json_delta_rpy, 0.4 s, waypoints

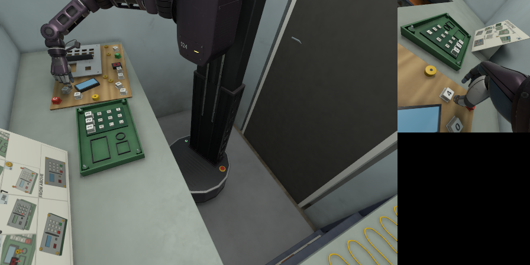R 440 -428 940, 0 0 -100, 56 83 0, 20, tips 12 17 104, 13 62 105, 5 37 62, -8 34 56, -18 33 49. Base. Camera 627 451 1501, -52 -38 -77, -66 75 7

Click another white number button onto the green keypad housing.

{"arm": {"position": {"x": 0.4, "y": -0.4, "z": -57.8}, "rotation": {"roll": -0.3, "pitch": -0.1, "yaw": -0.1}, "grip": 0.27, "thumb": {"thumb_x": 0.1, "thumb_y": -1.2, "thumb_z": 0.0}, "index": {"index_x": -0.1, "index_y": 0.9, "index_z": 0.0}, "middle": {"middle_x": -0.1, "middle_y": 0.0, "middle_z": 0.1}, "little": {"little_x": 0.5, "little_y": 0.0, "little_z": -0.7}}, "base": {"forward": 0.1, "left": -0.2, "turn_left": 0.0}}
